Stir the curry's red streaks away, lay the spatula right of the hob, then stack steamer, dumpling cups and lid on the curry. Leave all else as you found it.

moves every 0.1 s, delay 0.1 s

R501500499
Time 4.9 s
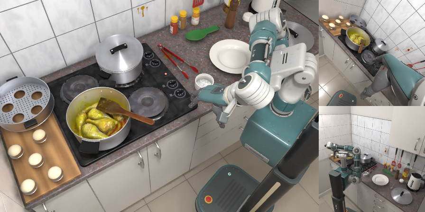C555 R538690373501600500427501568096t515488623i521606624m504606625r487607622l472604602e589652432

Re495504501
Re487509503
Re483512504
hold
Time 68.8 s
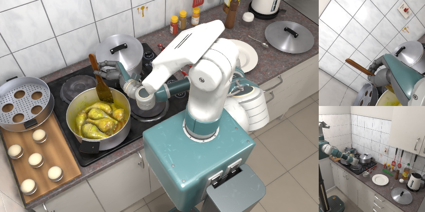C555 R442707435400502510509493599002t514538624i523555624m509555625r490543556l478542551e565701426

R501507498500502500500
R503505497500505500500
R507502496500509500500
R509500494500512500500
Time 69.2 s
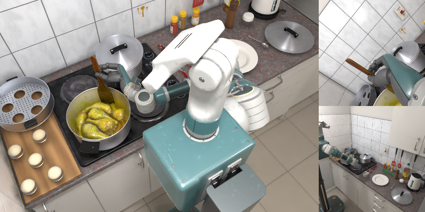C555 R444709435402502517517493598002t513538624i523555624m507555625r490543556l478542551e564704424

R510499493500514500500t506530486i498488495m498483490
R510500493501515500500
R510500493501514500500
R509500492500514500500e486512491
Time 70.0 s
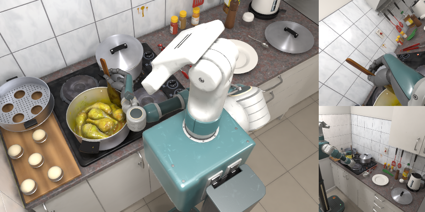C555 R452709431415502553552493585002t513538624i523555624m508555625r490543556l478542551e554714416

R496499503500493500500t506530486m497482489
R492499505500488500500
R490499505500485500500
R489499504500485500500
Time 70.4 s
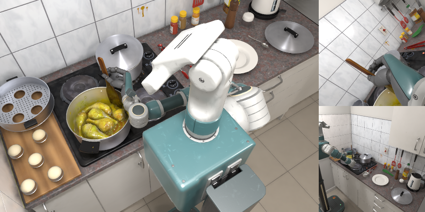C555 R449709434408501539539493592002t513538624i523555624m507555625r490543556l478542551e559711420

R489499504500485500500e513484512
R489500503500485500500e512483512
R489500503500486500500e511485511
R489499502500486500500t507531486
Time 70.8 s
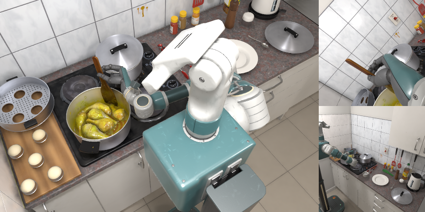C555 R444709435402501518518493598002t513538624i523555624m507555624r490543556l478542551e564704424

R489499502500486499500
R488499501500485500500
R488499501501485500500
R488499500501486500500
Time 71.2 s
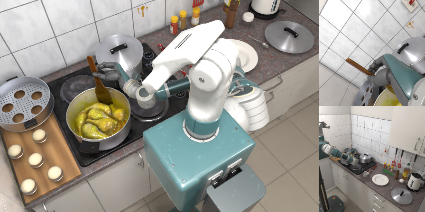C555 R439709435400501496496493600002t514538624i523555624m507555624r490543556l478542551e566699427

R488500499500486500500
R488499498500486500500
R489499498500486500500
R488499497500485500500
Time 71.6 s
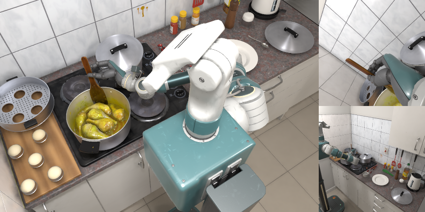C555 R434709435403501475475493597002t514538624i523555624m507555624r490543556l478542551e566697428

R488499496500485500500e495499501
R489499496500486499500e494504498
R490498496500488500500t508531485i498489495e495510494
R493500496500491500500e495512493
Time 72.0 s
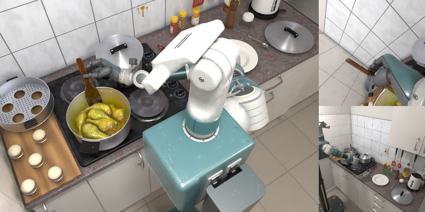C555 R429709433410501456456493589002t514538624i523555624m507555624r490543556l478542551e564699428

R496501497e497508496
Re499503499
hold
hold
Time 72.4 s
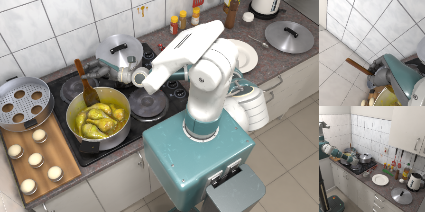C555 R429710433412501452452493588002t514538624i523556624m507555625r490543556l478542551e563701426

hold
hold
hold
hold
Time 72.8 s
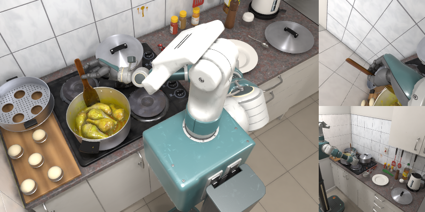C555 R429710433412501453453493588002t514538624i523556624m507555625r490543556l478542551e563701426

hold
hold
hold
hold
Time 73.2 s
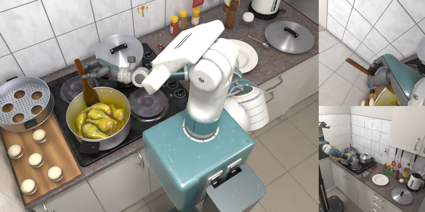C555 R429710433412501453453493588002t514538624i523556624m507555625r490543556l478542551e563701426

R500499497
R502499495 B503500500
R504499492 B506501500
R505499491500500499500 B510501500
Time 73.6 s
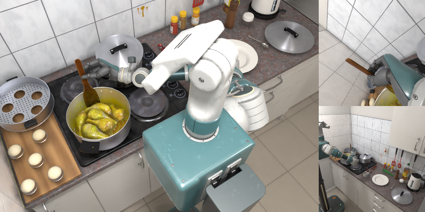C555 R429709432412501453453493588002t514538624i523555624m507555625r490543556l478542551e564701427

R506499490 B512501500
R507499488 B513502500
R508500487 B514502500
R508499486 B513502500
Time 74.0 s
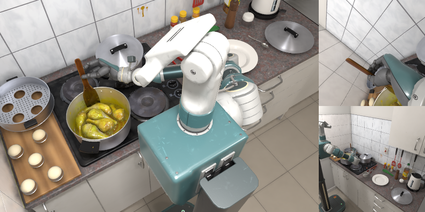C555 R429710433412502453453493588002t514538624i523555624m507555625r490543556l478542551e563700432

R507499488 B512501500
R505499491 B509501500
R504499492t509531485i499489496 B507500500
hold
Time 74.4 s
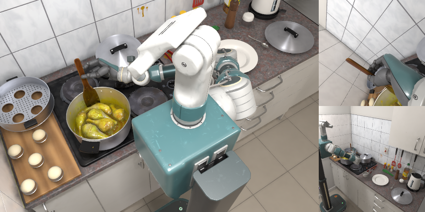C555 R428710433412502453453493588002t515538624i524556624m507555625r490543556l478542551e563699436

hold
Ri497491497
hold
hold
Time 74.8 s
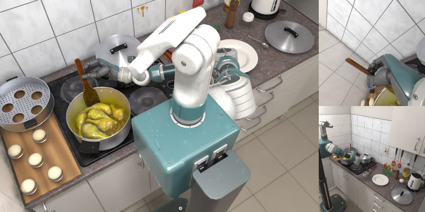C555 R429709432412502453453493588002t515538624i524556625m507555625r490543556l478542551e563699436

Ri497490496
hold
hold
R496499496500496500500
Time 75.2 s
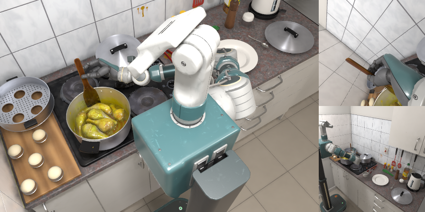C555 R429709433412501452453493588002t515538624i523556625m507555625r490543556l478542551e563699436

R493499496500492500500e494509496
R491500496499490500500e489494505
R490500495499489500500e483473517
R490499493500487500500i498489495e478459522
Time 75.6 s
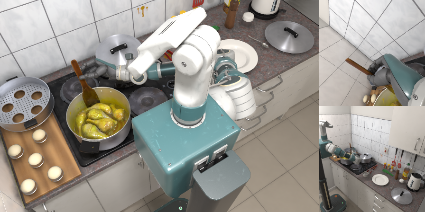C555 R425710431419501441441493580002t515538624i523556625m507555624r490543556l478542551e559696438

R490499492500486499500e474457520
R490499491499486499500e470459516
R491499491499486500500
R491499491500485500500
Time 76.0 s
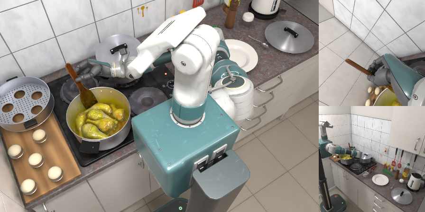C555 R422710428434501425425493566002t515538624i524556625m507555624r490543556l478542551e547680445

R491499490500485500500
R492499490500486499500
R493500489499486499500
R493499489499486500500
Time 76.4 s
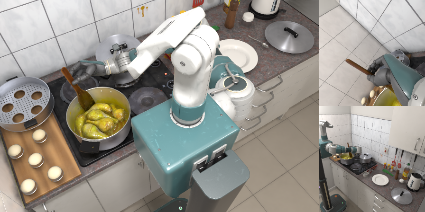C555 R419710424452502413413493548002t516538624i524556625m507554624r490543556l478542551e534671445

R493499488500486500500
R493500488500486500500
R493500488500485500500t506531485m498484491
R494500487500485500500
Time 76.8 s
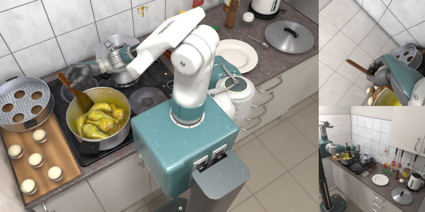C555 R417710419472502404404493528002t517538625i524556625m506554623r490543556l478542551e522670442

R495499487500486500500e476511488
R496500487499486500500m499486493e478513485
R497500488500486500500e474512483
R497500486500487500500
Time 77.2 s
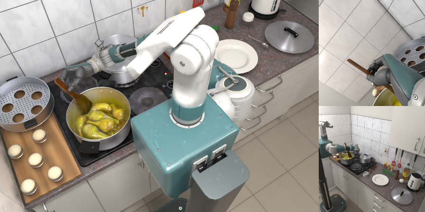C555 R416710414493502400400493507002t519538625i524556625m509554624r490543556l478542551e512673436

R498500486499488500500t502531485i498489496m496483490
R500500486499489500500
R501499487500492500500
R501499489500495500500t502531485m499486493
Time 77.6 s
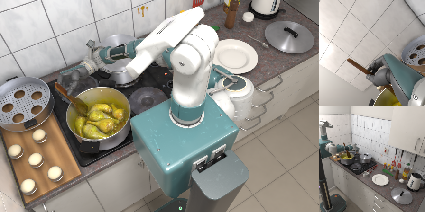C555 R416710409509501400401493491002t518538625i524557625m506553624r490543556l478542551e504676430

R501500493
Rm501490495
Rt501531485m504494497
hold
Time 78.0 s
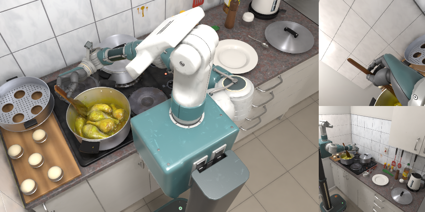C555 R416710407511501401401493489002t518539624i525558626m503554624r490543556l478542551e503676430

Rt499529485m502489494
Rt499528486i497486494m500486492
R501499498
hold
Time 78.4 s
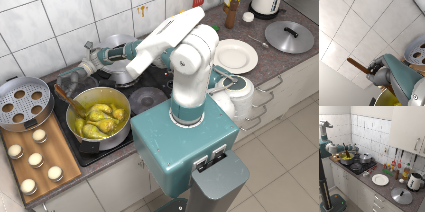C555 R416710407510501401401493489001t518540624i525558625m501554624r490543556l478542551e503676430

R501499499500499500500t498528486m504490495
hold
hold
Rt497528486m501486493
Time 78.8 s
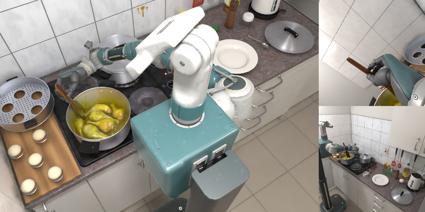C555 R417710407511501401401493489002t518540624i526558625m505555625r490543556l478542551e503677430

hold
hold
Rt496528486m499485492
hold
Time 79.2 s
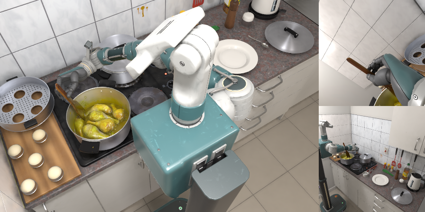C555 R417710407511501401401493489002t518540624i526558625m506555625r490543556l478542551e503677430

hold
hold
R505492499t495528486
R509485500
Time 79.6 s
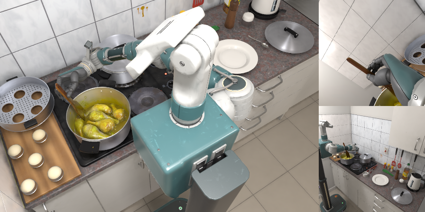C555 R417709407511501401401493489002t518539624i526558625m506555625r490543556l478542551e504675431

R512481501
R514479499501500501500
R522474492504501504500
R531470484506501507500
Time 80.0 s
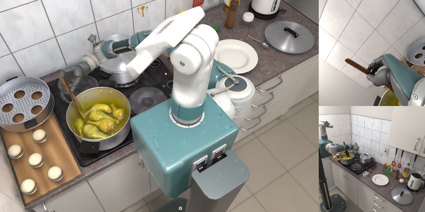C555 R424700407511504401401491489002t517539624i526557625m506556625r490543556l478542551e514665439

R538467479508500508500
R540468476510500509500
R544472475512501511500t495527487
R549478475513501513500
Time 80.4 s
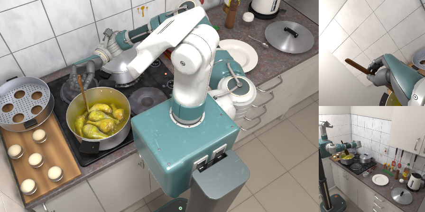C555 R441687398508519402403479488002t517539624i526557625m506556625r490543556l478542551e535651447

R555492480515500515500
R559507486517500516500
R558518491518501517500
R556525494518501518500
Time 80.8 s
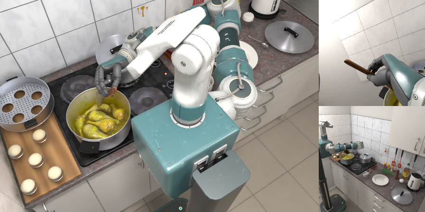C555 R466689393498544410410460482002t516539624i525556625m506556625r490543556l478542551e562647447

R554530497518500517500
R552533501518500517500
R552537507517501516500
R553541513516501515500
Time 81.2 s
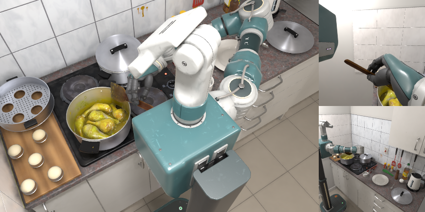C555 R489704395483563425422444471002t516539624i525556625m506556625r490543556l478542551e588654440

R551543519515500513500
R549544522513500512500
R545543524512500511500
R542541523512500510500
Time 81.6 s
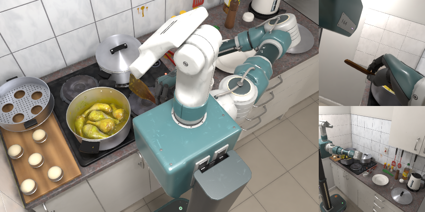C555 R510723405468572439434437460002t516539624i525556625m506556625r490543556l478542551e605660430

R533533519509500508500
R522523514506500505500
R510511507504500502500
R503503501
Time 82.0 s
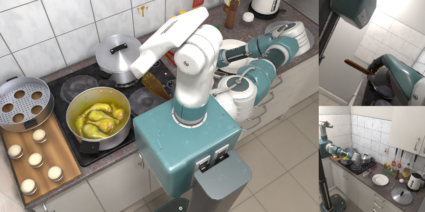C555 R521734412461575446439436454002t516539624i525556625m506556625r490543556l478542551e609662426

hold
Rm499484490
hold
hold
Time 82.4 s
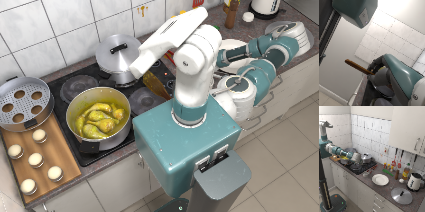C555 R521734412462575447439436453002t513538624i525556625m501554625r490543556l478542551e609662426

R499500499
R498500500
hold
hold
